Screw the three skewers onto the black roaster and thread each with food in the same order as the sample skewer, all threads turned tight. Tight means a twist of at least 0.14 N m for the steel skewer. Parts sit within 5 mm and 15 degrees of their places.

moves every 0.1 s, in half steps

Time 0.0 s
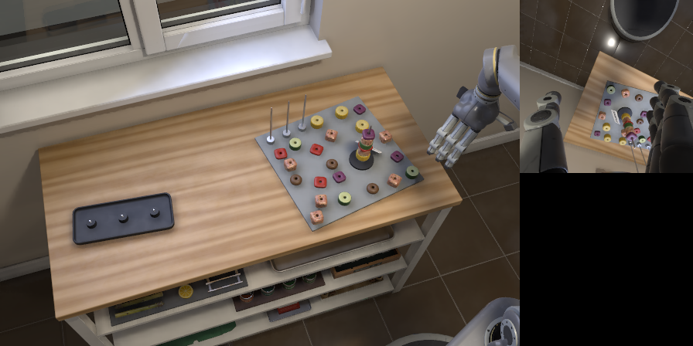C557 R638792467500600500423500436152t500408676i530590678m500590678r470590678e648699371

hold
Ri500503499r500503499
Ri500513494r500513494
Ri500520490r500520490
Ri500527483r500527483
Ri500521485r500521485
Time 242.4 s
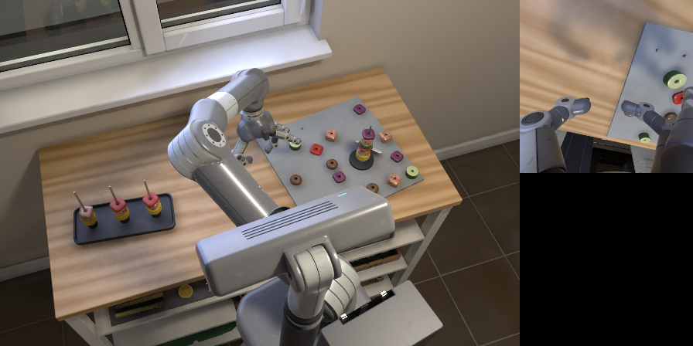C557 R502836481509599486578501562047t500463658i530624657m500534660r470624657e469722406

R618516554514438510500e566472547
R618516554511442511500e580474556
R616516553511446511500e589480560
R612514552509452511500
R599512546506462508500
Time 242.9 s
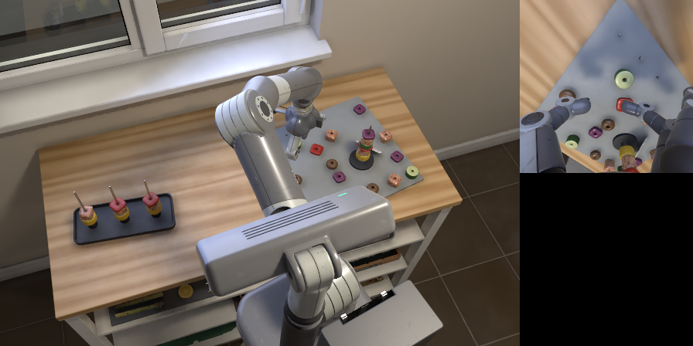C557 R534840496503600498536501593047t500463658i530624657m500534660r470624657e492717422

R584512540505472505500
R558510529503482503500
R539504517503490503500
R517502507
R504500501
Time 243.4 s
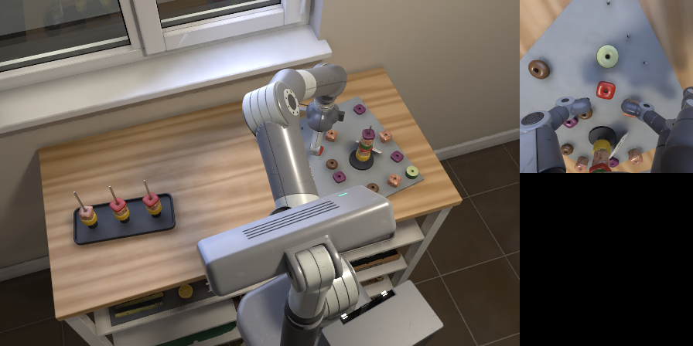C557 R546842501499600500524500597047t500463658i530624657m500534660r470624657e506718429

hold
hold
R502520501500502500500
R502542501500504500500
R499554502
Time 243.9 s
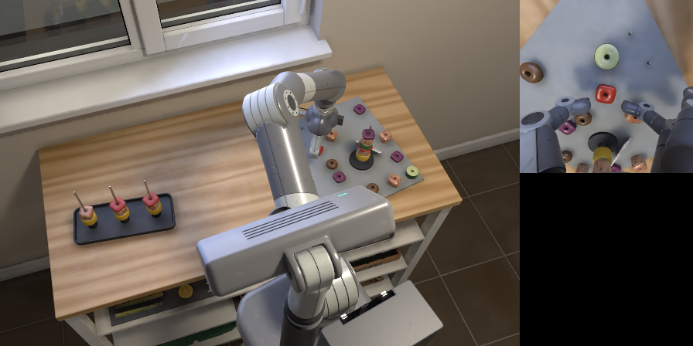C557 R546848501500600500526500597047t500463658i530624657m500534660r470624657e506721431

R500552500t500504500m500496500e495534517
R500538500m500495500
R498522499m500495500
R500508500t500505500m500495500
Rt500506499m500495500
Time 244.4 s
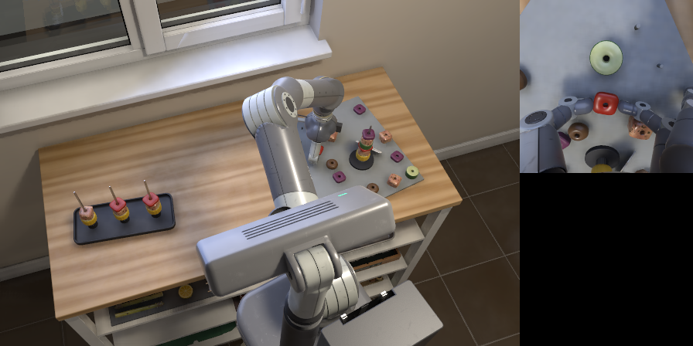C557 R546855501500600500526500597036t500468658i530624657m500528660r470624657e505727434

R500502500500502500500t500505500m500495500
Rt500500499i500499501m500498499r500499501
Rt500501499i500495504m500495498r500495504
Ri500493506r500493506
Rt500503499i500492506r500492506
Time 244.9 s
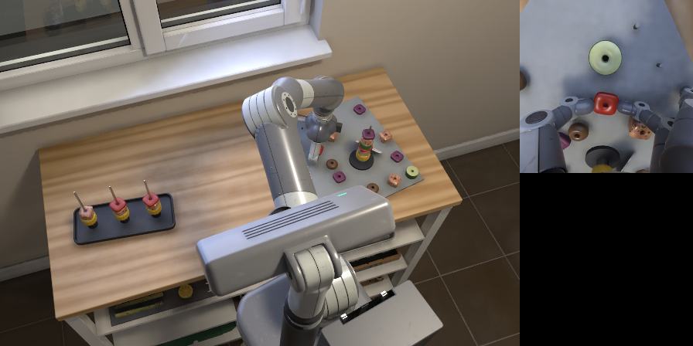C557 R546855501500600500527500596035t500469658i530620661m500527659r470620661e505727434

Ri500492506r500492506
R499500498
R499498498i500493505m500495499r500493505
R499498498t500503499i500493505r500493505
R499496498i500493505r500493505
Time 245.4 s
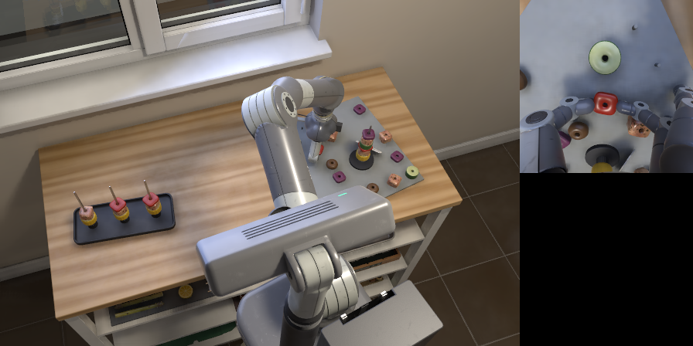C557 R546854502500600501527499596033t500469658i530614665m500526660r470614665e505726433

R499492498t500505499i500493505m500495499r500493505
R499480498i500492505m500494498r500492505
R500470500t500506498i500492505m500493497r500492505
R495464503i500492504m500492497r500492505
R486466504i500492504r500492504
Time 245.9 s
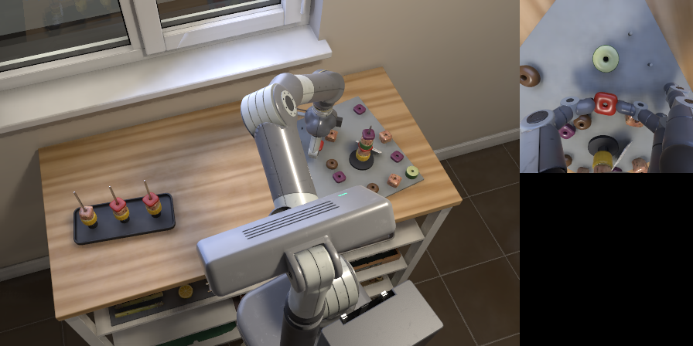C557 R545847502500600500527500596032t500470658i530602673m500525659r470602673e505722431

R465470507i500493503
R440474512i500495503r500496502
R413474513t500506497r500497502
R392472514
R379470508e441500467
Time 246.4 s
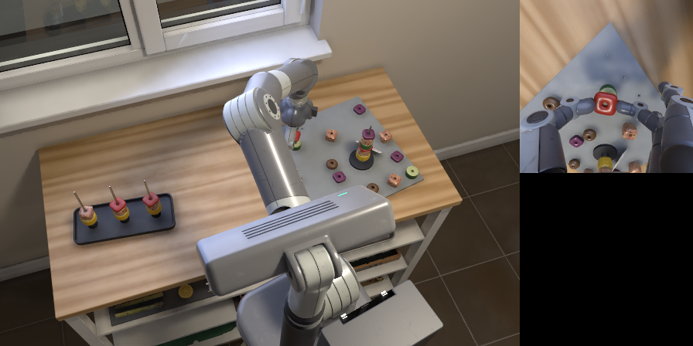C557 R526840505500600500527500596031t500470658i530596676m500525659r470596676e496720426

R373468502e439502464
R371470495
R372468491
R374468484
R373470479
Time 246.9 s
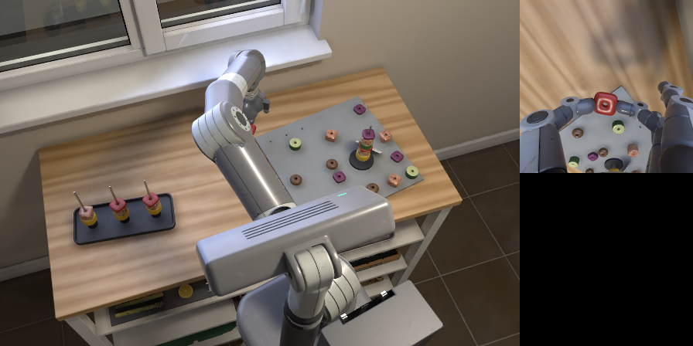C557 R487831503500600500527500596031t500470658i530596676m500525659r470596676e480719415

R375470471e452500456
R377468466e455502454
R378470460e461500454
R379470456500498500500e463500454
R383470451500496500500e465498453
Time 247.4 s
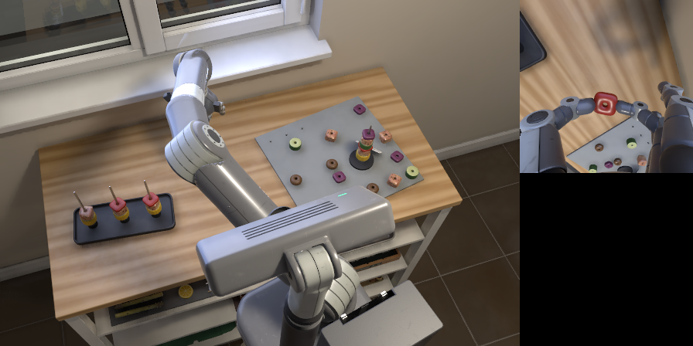C557 R456823494500600500526500596031t500470658i530596676m500525659r470596676e468719402

R385472443500490500500e471496457
R388472440500478500500e477494456
R390470434498464501500e480494459
R391472428498450501500
R394474425500442500500
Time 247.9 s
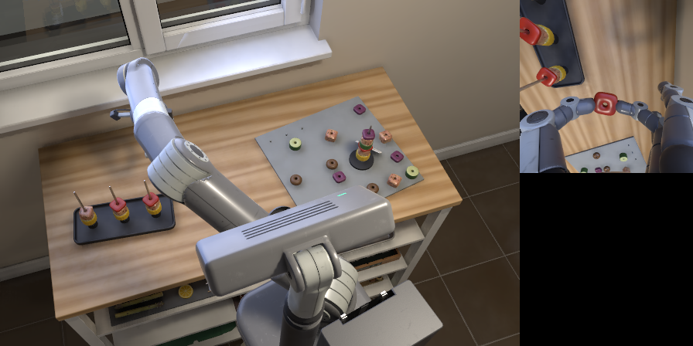C557 R421814475500600500493500600031t500470658i530596676m500525659r470596676e461717390

R399474422500436500500
R402472419499432502500
R404474413499430502500
R407476410498430499500e484504467
R409476408498434499500
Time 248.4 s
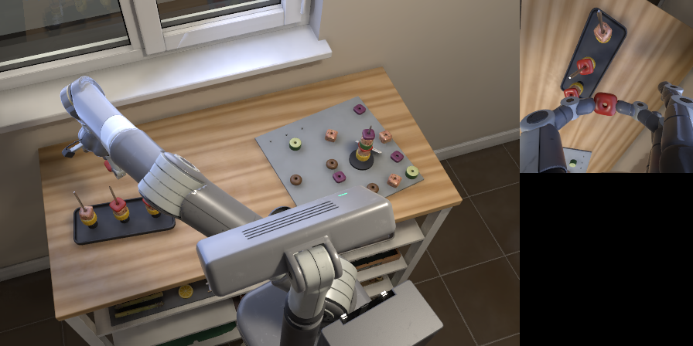C557 R393807451500600500433500574031t500470658i530596676m500525659r470596676e458715380

R414480407500440500500
R426482417500452500500
R436486430500466500500
R451492451500478500500
R465496469498486501500
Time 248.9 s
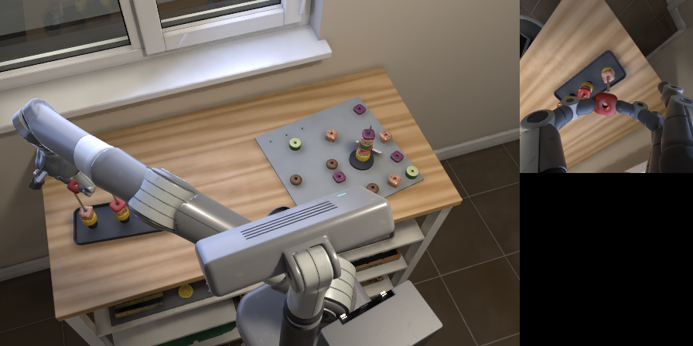C557 R375803432500600500411500545031t500470658i530596676m500525659r470596676e454719374

R483498487
hold
hold
Rt500506497i500499500m500494499
R500502500
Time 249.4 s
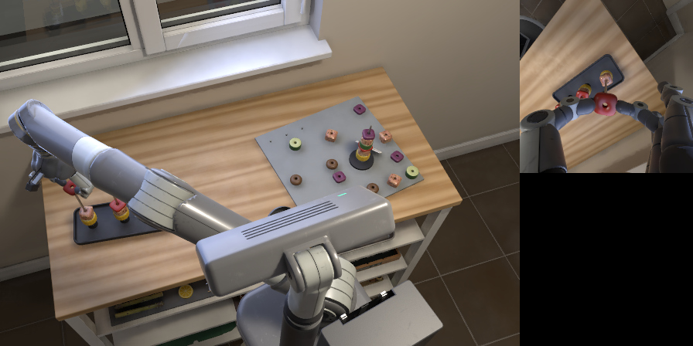C557 R373803431500600500410500544031t500470658i530595676m500525660r470596676e453720375

R500514500
R501526498
R500532500
R498534499504500499500
R500538500512500495500
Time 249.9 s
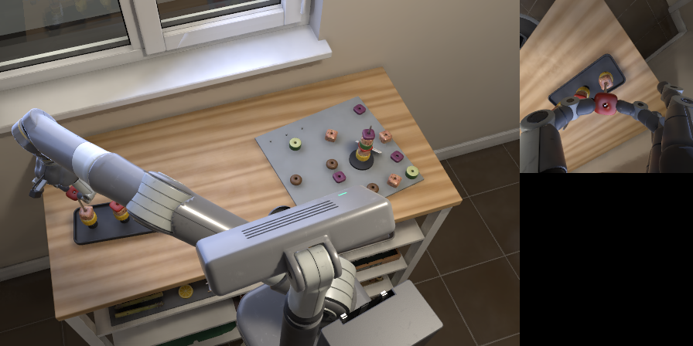C557 R373810431500600501410500544032t500470658i530595676m500525660r470596676e452722374

R501544498524500490500
R499554496538500482500
R497562495548500478500
R497566497545498479500e463572425
R499564498538498484500t500504498m500494498e467576439
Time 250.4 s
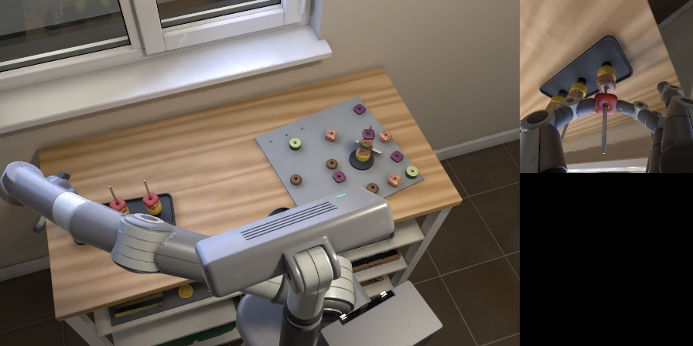C557 R373825431516593533410500544031t500471658i530595676m500525660r470596676e443735359

R500552500524500490500t500501499m500498499
R500538500t500499500m500501500
R501520502t500498500m500502500
Rt500497500m500504500
Rt500495501m500505500
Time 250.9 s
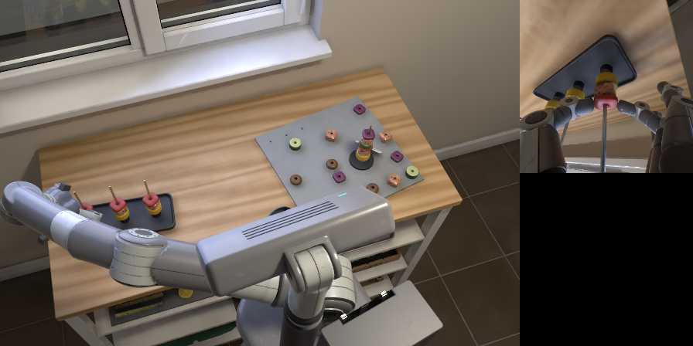C557 R373834431521588542410500544037t500468658i530595676m500528660r470596676e441743355

Rt500493501i500515492m500508500r500514492
Rt500495500i500517491m500506500r500521487
R500496500i500517490m500503500r500520487
R500482500t500499500i500516489r500515489
R502462501498500501500i500513490r500510492
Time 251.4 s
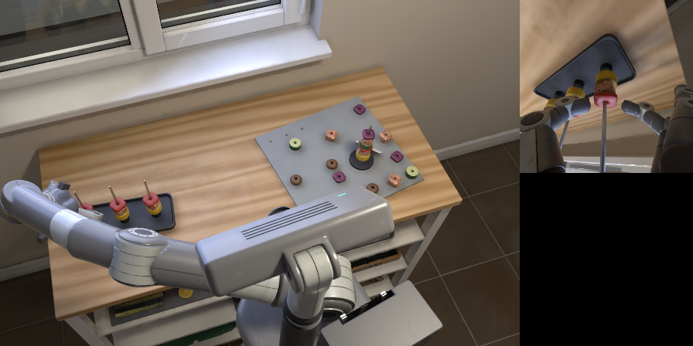C557 R373831431520588542410500544048t500463658i530619662m500534660r470619661e441742355

R504436501493502504500
R507414506483506508500i500503497r500504497
R521396514467512516500i500504496
R537388523454518524500
R561396536453518526500
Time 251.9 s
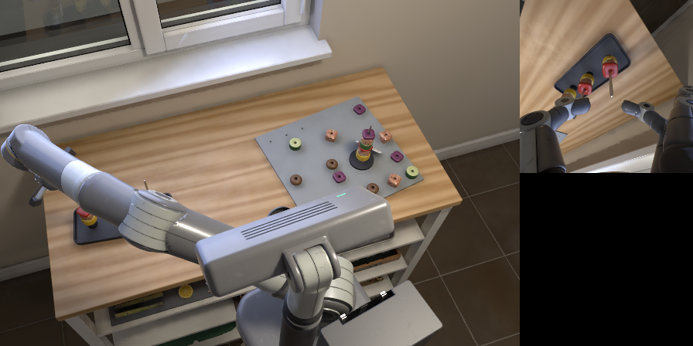C557 R379805434509598516415499553048t500463658i530621660m500535660r470625657e450722365

R581416543458514524500e570410561
R596444550475508514500
R604470552491504504500
R595490545
R580502539
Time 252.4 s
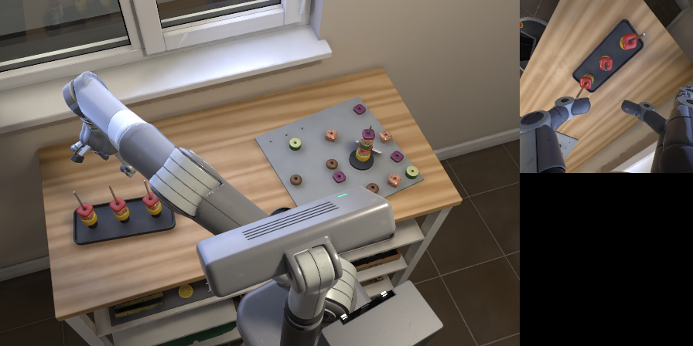C557 R405795447499600500418499557048t500463658i530621660m500534660r470625657e467702374

R558508529
R538508519
R518506509
hold
R500500500500500500500
